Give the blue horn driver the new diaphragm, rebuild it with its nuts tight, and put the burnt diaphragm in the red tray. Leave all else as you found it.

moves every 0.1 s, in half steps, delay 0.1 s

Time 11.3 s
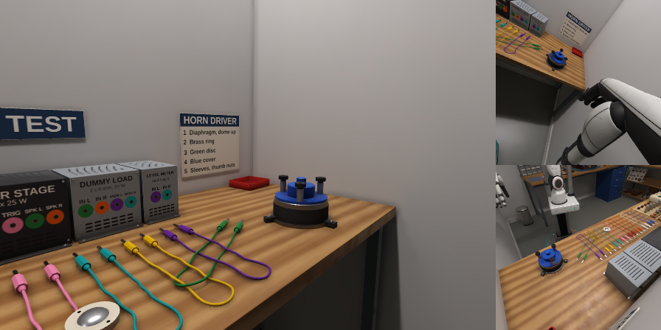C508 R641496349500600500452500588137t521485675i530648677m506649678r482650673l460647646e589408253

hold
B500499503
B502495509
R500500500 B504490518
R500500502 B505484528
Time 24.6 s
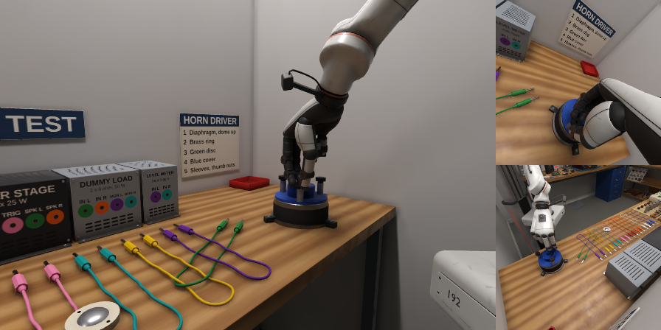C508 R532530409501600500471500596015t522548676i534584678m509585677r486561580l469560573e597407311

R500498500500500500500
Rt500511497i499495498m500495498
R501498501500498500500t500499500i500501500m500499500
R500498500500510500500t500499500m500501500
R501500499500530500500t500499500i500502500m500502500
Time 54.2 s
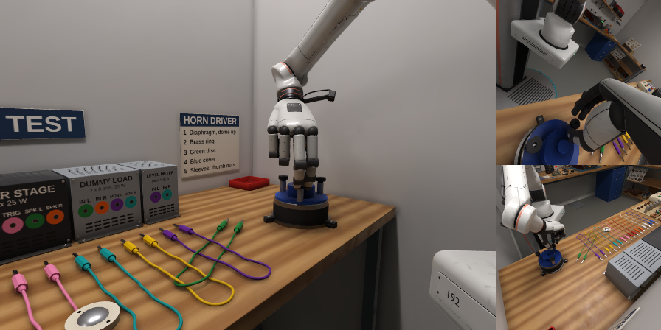C508 R532529409500600500495500400032t521540677i533593678m509593678r486557594l470555584e572424359

Rt500506500i500495500m500494500
Rt500501500i500495500m500494500
Rt500503499i500499499m500499499
Rt501508498i500498499m500498498r500501498l501500498
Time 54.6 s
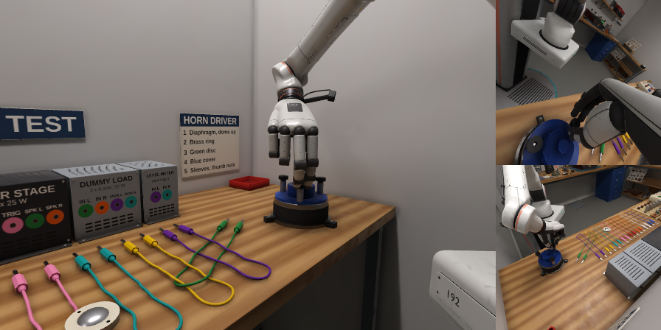C508 R532529409499600500496500400022t521544677i533587678m509587678r486557594l470555584e572424359

Rt501514496i499497498m500496497r500500496l501501496
Rt501516496i499495499m500494498r500500496
Rr500500496l501501496
Ri499495499r500500496l501501497
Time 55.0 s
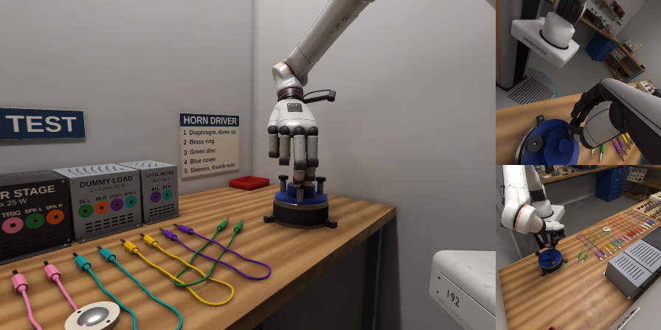C508 R532529410499600500496500400018t522547677i533585677m509586677r486557590l470556581e572424359

Rt501514496r500500496l501501497
Rr500501496l500501497
R500498497500478500500r500501496l500500497
R500498497500432500500r499501496l500501497
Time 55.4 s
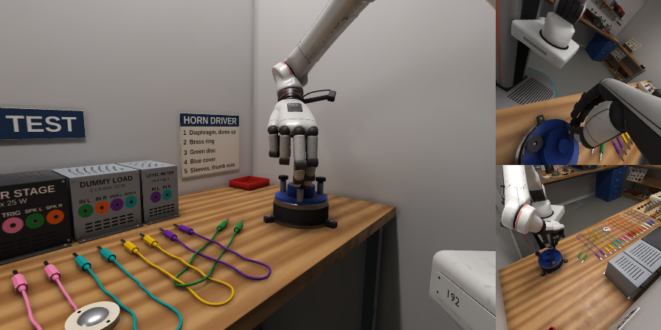C508 R532529410499600500498500400017t522547677i533584677m509586678r486558585l470558576e572424359

R500498497501398499500
R499498496501388499500r499501497l500501498
R500498497500384497500
R502498496500382497500t500514496r500502498l500501498
